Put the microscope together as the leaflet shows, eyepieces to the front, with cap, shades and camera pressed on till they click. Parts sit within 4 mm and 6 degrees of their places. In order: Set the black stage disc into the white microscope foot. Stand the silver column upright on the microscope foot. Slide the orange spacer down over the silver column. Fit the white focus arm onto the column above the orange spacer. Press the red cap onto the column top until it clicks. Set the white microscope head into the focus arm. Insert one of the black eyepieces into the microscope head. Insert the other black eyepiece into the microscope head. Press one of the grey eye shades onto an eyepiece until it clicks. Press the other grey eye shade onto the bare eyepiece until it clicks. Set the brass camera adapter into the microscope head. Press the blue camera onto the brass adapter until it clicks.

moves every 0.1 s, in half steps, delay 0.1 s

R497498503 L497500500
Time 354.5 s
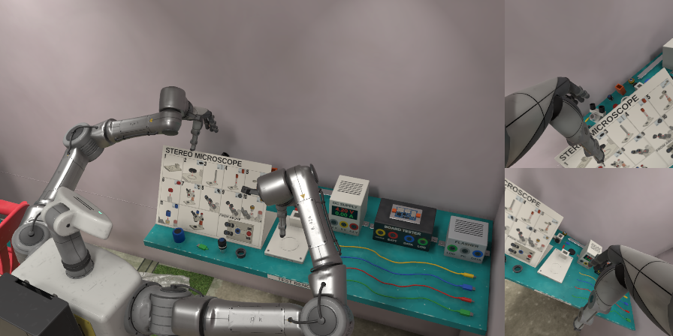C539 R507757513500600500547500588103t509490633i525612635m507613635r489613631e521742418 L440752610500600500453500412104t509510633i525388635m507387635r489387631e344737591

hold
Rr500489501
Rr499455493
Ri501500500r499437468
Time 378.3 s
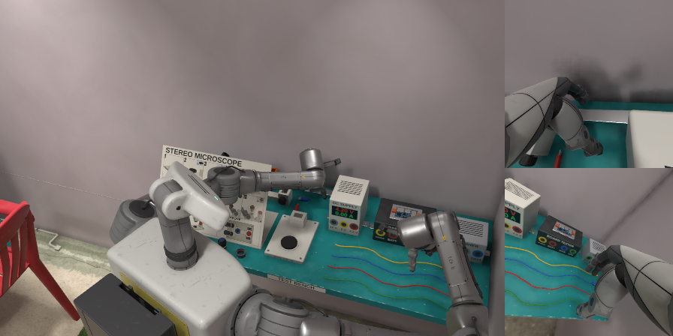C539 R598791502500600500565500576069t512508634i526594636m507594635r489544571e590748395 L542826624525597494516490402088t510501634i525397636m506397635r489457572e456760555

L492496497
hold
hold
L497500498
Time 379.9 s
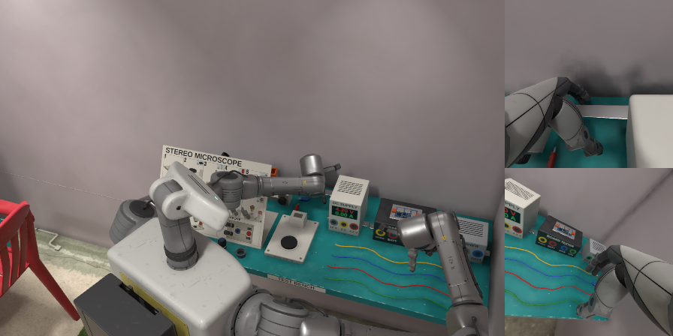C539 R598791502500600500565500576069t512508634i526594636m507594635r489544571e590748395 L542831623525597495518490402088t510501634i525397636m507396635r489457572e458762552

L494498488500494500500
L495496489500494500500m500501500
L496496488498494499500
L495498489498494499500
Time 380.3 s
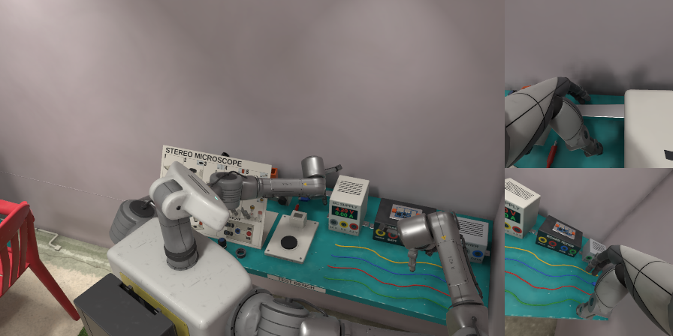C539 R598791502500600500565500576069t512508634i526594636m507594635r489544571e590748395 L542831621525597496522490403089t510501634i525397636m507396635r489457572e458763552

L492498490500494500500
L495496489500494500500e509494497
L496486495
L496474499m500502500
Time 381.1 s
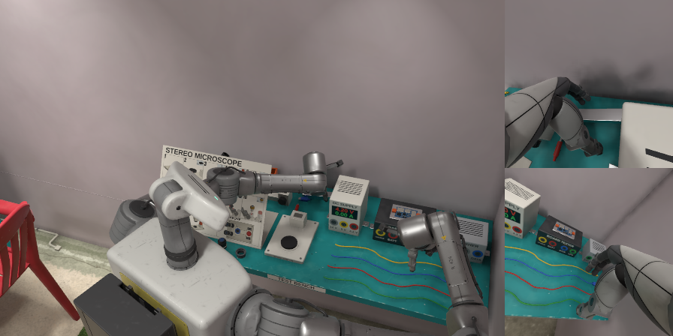C539 R598791502500600500565500576069t512508634i526594636m507594635r489544571e590748395 L541825620526597497527490404088t510501634i525397636m507397635r489457572e456760555

hold
hold
L497494501502506501500t500497500m500502500
L501490503503516502500t501494500i500504500m500506500
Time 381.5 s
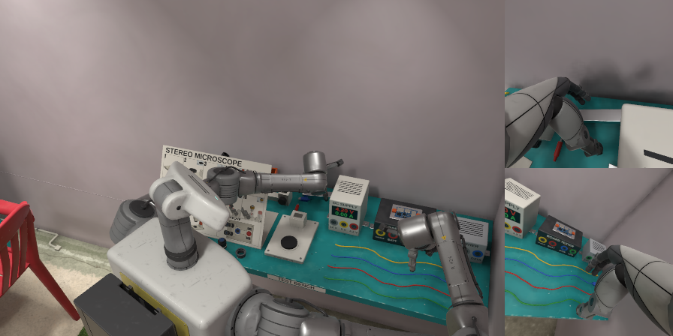C539 R598791502500600500565500576069t512508634i526594636m507594635r489544571e590748395 L542825620525597496526490404088t510501634i525397636m507396635r489457572e456760555

L505486506506524502500t501491500i500507499m500509500
L509484508506530502500t502490500i501510499m500510500
L509480508508534503500t502489500i501510500m500511500
L509480508508534503500t502489500i500510500m500511500
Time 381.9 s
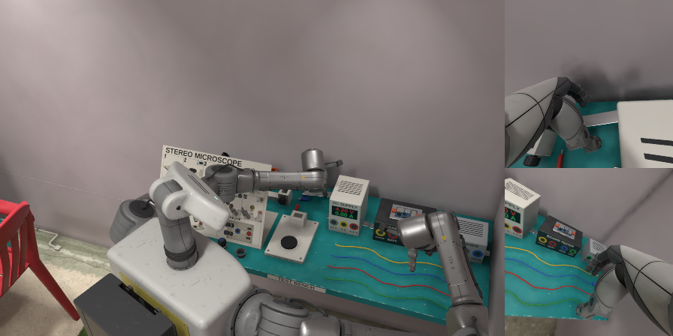C539 R598791502500600500565500576069t512508634i526594636m507594635r489544571e590748395 L544823622522597496507494400069t512491634i526406635m507406635r489457572e454759556

L509484508508532503500t502489500i500511500m500511500
L507490507506528502500t501491500i500511500m500510500
L504506505504520501500t500498500i500505500m500505500
L501522503503512499500t500499500i500504500m500503500
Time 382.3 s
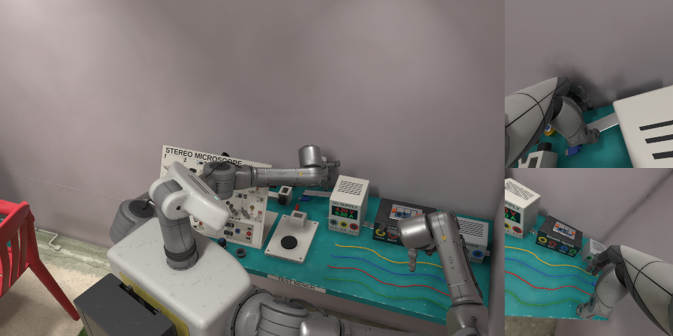C539 R598791502500600500565500576069t512508634i526594636m507594635r489544571e590748395 L546820624519598496484499401043t514479634i526419635m507420635r489457572e453757558

L498524499t500502500i499500500
L497518498t501489498i499506499m500506498r500500498
L495512497t500500501i500501500m500501500r500500499
L495508497t500500501
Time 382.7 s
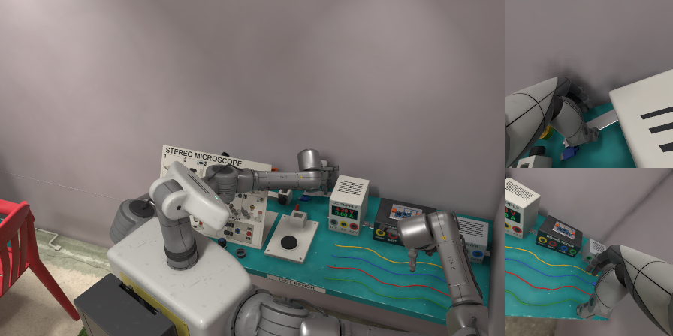C539 R598791502500600500565500576069t512508634i526594636m507594635r489544571e590748395 L546825624519598496481500402035t514475633i525423635m507424634r489456571e455759556

Lt499503501i501499501r500500501
hold
hold
hold
L497516498
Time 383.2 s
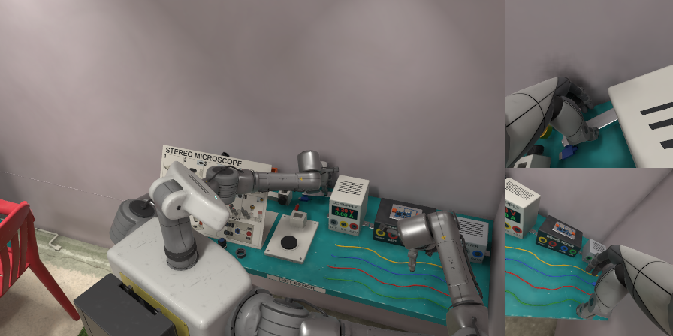C539 R598791502500600500565500576069t512508634i526594636m507594635r489544571e590748395 L546826624519598496481500402038t514477634i526422636m507422635r489457571e455760556

L497534498
L498540496
L497532498
L495518497
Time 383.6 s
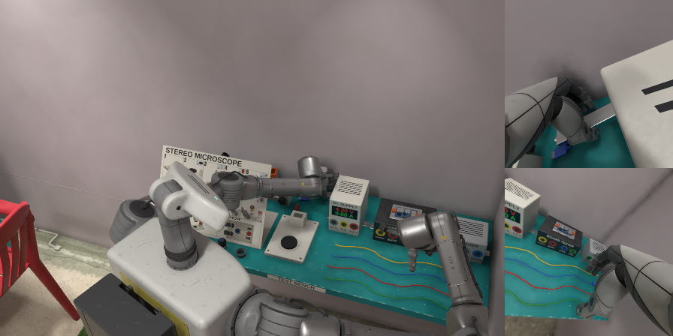C539 R598791502500600500565500576069t512508634i526594636m507594635r489544571e590748395 L547834624519598496481500402038t514477634i526422636m507422635r489457571e459763552

hold
hold
hold
L495496497
Lt501496500i500504500m500503500
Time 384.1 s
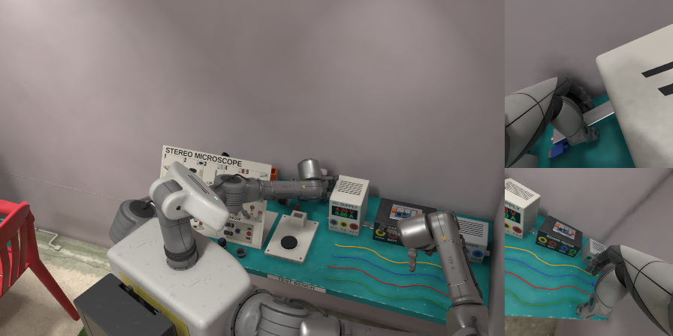C539 R598791502500600500565500576069t512508634i526594636m507594635r489544571e590748395 L547835624519598496481500402038t514477634i526422636m507422635r489457571e461764550

Lt501495500i500506500m500505500
Lt501495500i500506500
Lt501496500i500506500m500505500
Lt500501500i500506500m500505500
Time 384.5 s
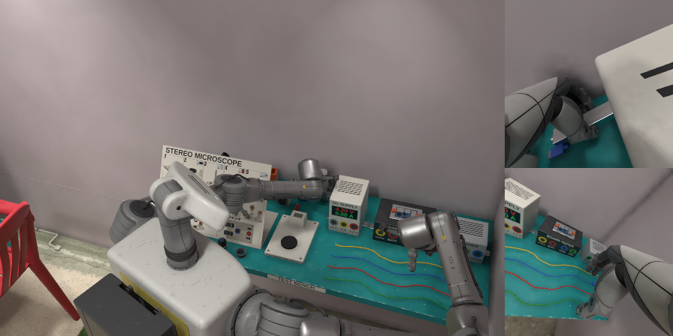C539 R598791502500600500565500576069t512508634i526594636m507594635r489544571e590748395 L547835624519598496481500402030t515473634i526427636m507426635r489457571e461764550

Li500502500m500505500
Lt501490498i499506498m500503499
Lt504468490i497515495m499511495r500500497
Lt507451477i496523491m499520490
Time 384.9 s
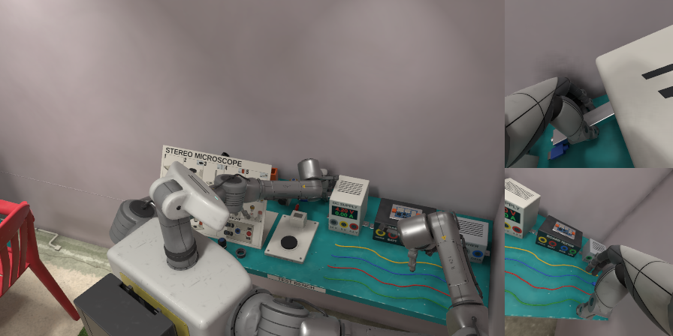C539 R598791502500600500565500576069t512508634i526594636m507594635r489544571e590748395 L547835624519598496481500402027t514474634i526431636m507431635r489457571e461764550

Lt508447472i496527489m499523488r500500497
Lt507448472i496529488m499525487r500500497
Lt507449472r500500497
Lt507449472r500500497
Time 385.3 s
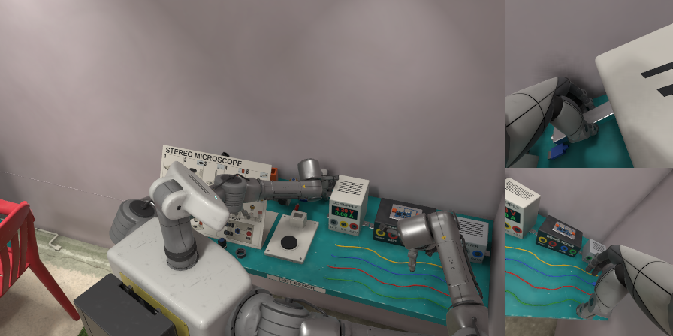C539 R598791502500600500565500576069t512508634i526594636m507594635r489544571e590748395 L547835624519598497481500402023t515470634i528431636m508430635r489456568e461764550

Lt507449472r500500497
Lt507449472r500499497
Lt507449472r500499497
Lt507449472
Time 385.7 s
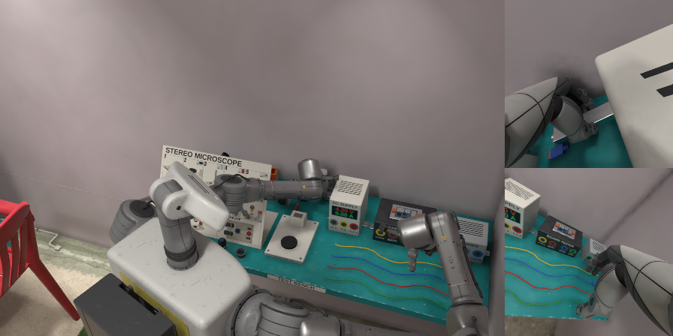C539 R598791502500600500565500576069t512508634i526594636m507594635r489544571e590748395 L547835624519598496481500402023t515470634i527431636m508430635r489456564e461764550

L493496495t507449472r500499498
Lt508449472
Lt508449472r500499499
Lt508449472r499499499
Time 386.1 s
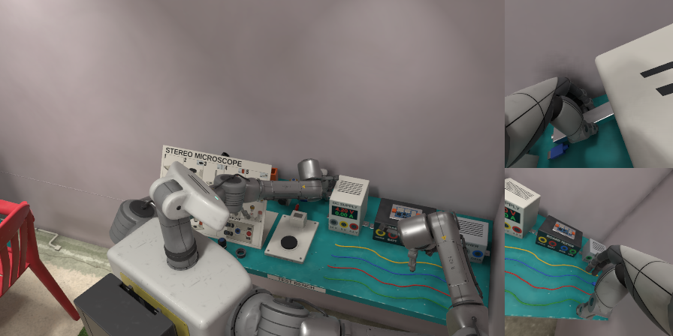C539 R598791502500600500565500576069t512508634i526594636m507594635r489544571e590748395 L547835624519598496481500402023t515470634i527431636m508430635r489454561e460764550

Lt508449472
L493492495t508449472
L493476495t508449472e494486513
L495454497t508449472e483476525
L495434497t508449472
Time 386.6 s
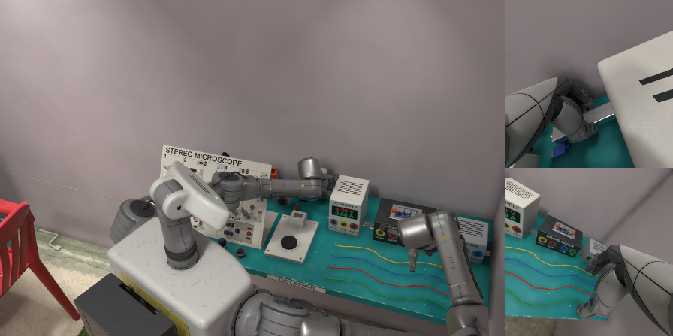C539 R598791502500600500565500576069t512508634i526594636m507594635r489544571e590748395 L547833624519598497481500402023t515470634i527431636m508430635r488454560e458763552

L495422497t508449472
L497404498t508449472
L496392495t508449472
L493388493503504502500t508449472e483446527
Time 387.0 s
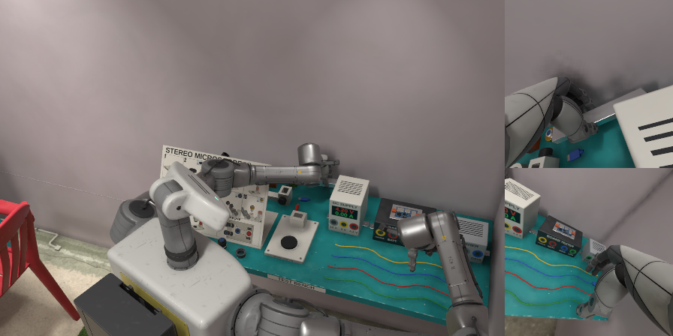C539 R598791502500600500565500576069t512508634i526594636m507594635r489544571e590748395 L547815624519598497481501402023t515470634i527431636m508430635r488454560e452756559

L492388487508510506500t508449472e480444525
L488396479516516509500t508449472e476450525
L485408473521520512500t508449472e474458521
L483426471524522514500t508449472e474466516
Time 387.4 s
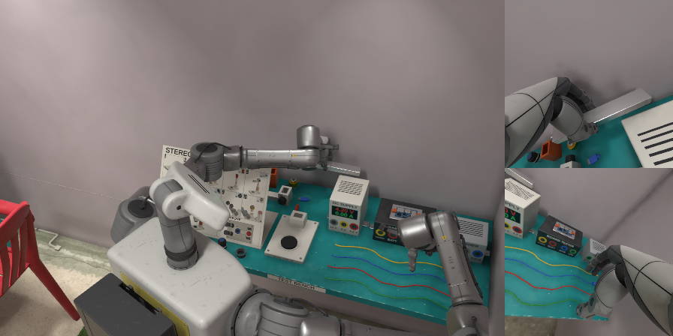C539 R598791502500600500565500576069t512508634i526594636m507594635r489544571e590748395 L545793621514599505473509404023t515470634i527431636m508430635r488454560e445744566

L484440470527522514500t508449472e478472514
L484448470525522513500t508449472e475474512
L483450469524522514500t508449472
L483448469526524515500t508449472
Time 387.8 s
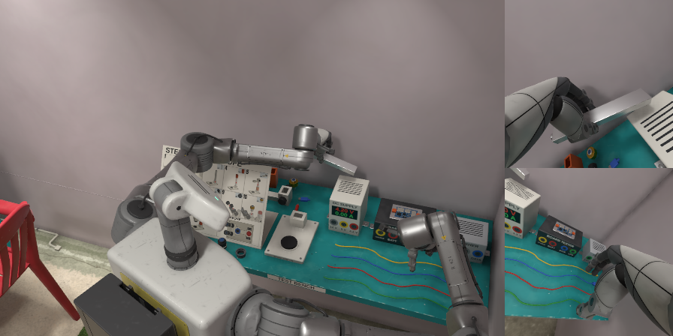C539 R598791502500600500565500576069t512508634i526594636m507594635r489544571e590748395 L541781615506597523456523413023t515470634i526431636m508430635r488454560e437738570

L483450469526524515500t508449472
L483450469524522514500t508449472
L482450470525522513500t508449472
L482450470525522513500t508449472e483466507
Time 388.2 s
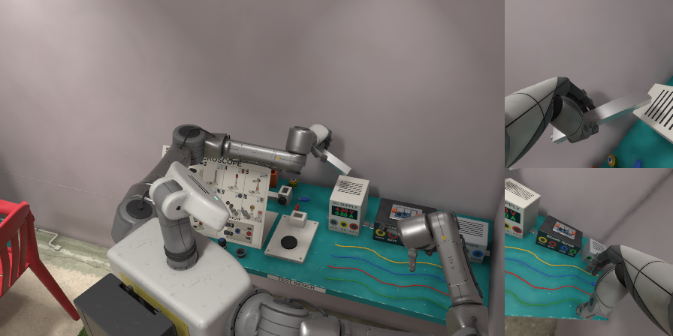C539 R598791502500600500565500576069t512508634i526594636m507594635r489544571e590748395 L538770609501591541439533428023t515470634i527431636m508431635r488454560e432732572

L482452470524522514500t508449472
L482450470526522515500t509449472
L482452470526522515500t509449472
L482452470525522513500t509449472
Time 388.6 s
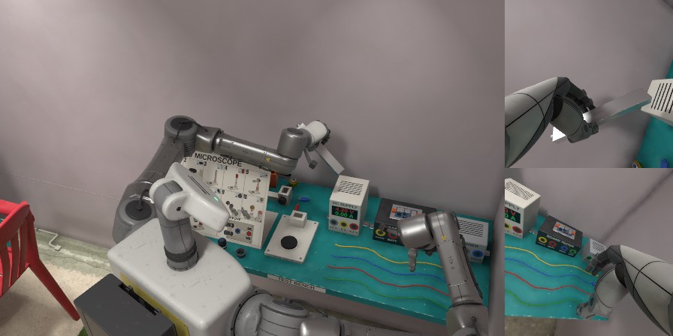C539 R598791502500600500565500576069t512508634i526594636m507594635r489544571e590748395 L534760604500581559425539447023t515470634i527431636m508431635r488454560e427725574

L482452470525522513500t509449472
L481456472524522514500t509449472
L478462472524520514500t509449472e480472501
L478478472525520513500t509449472e477478501
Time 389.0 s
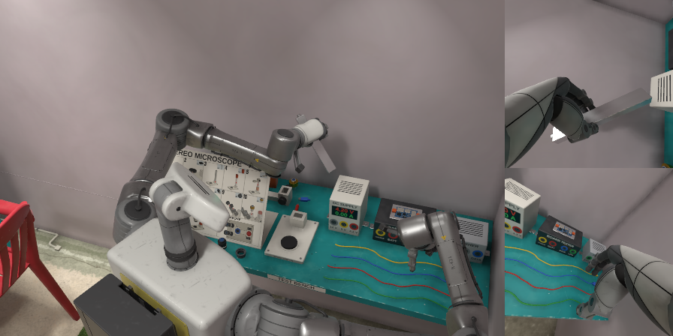C539 R598791502500600500565500576069t512508634i526594636m507594635r489544571e590748395 L531750598503568573413538468023t515470634i527431636m508430635r488454560e421719575

L479494474527522514500t509449472
L477514477526522515500t509449472
L475530476524522514500t509449472
L474548477525522513500t509449472
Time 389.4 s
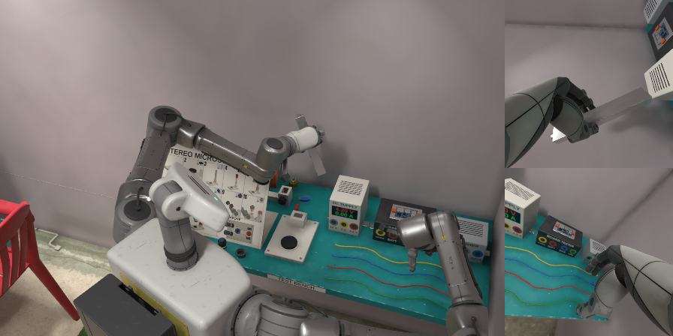C539 R598791502500600500565500576069t512508634i526594636m507594635r489544571e590748395 L527750593510553584406533490023t515470634i527431636m508430635r488454560e415716575

L473562479525522513500t509449472
L472574481526522515500t509449472e477536501
L472580481526522515500t509449472e480536501
L474582482525522513500t509449471m497526486e481540499
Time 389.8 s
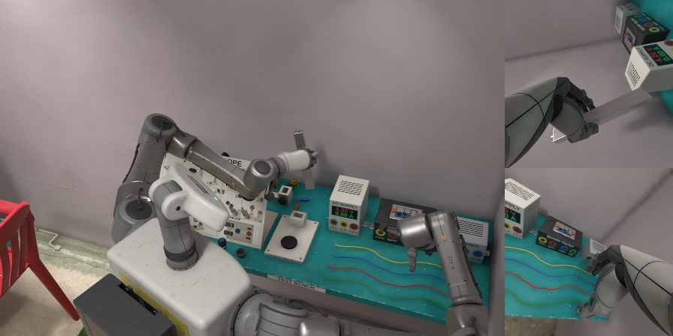C539 R598791502500600500565500576069t512508634i526594636m507594635r489544571e590748395 L522764589520537591403522512023t515470634i527431636m508430635r488454560e409723575

L473582483525522513500t509449471
L474578482524520514500t509449472
L476574486521518512500t509449472m499525487
L485562490514512507500t509449472i495529487e494530498
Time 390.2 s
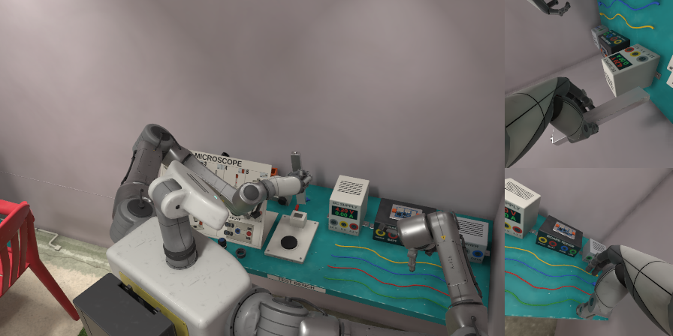C539 R598791502500600500565500576069t512508634i526594636m507594635r489544571e590748395 L517781585531522592405508530023t515470634i526431636m506431635r488454560e404732575

L492548494507506505500t509449472e506520499
L497530498t509449472i494527488m494527486
L497518498t509449472i491525489m492528485
L497512498t510448471m494528485
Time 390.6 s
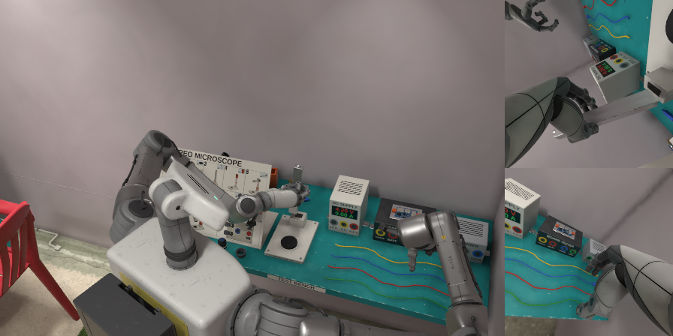C539 R598791502500600500565500576069t512508634i526594636m507594635r489544571e590748395 L516791585535518592406504534022t515470634i533434635m509430635r488454560e404737574

L499506497t510448472m498527486
Lt510449471i499529487m498526486
Lt510449471i502530486m501524487
Lt509449472i501530487m502524488
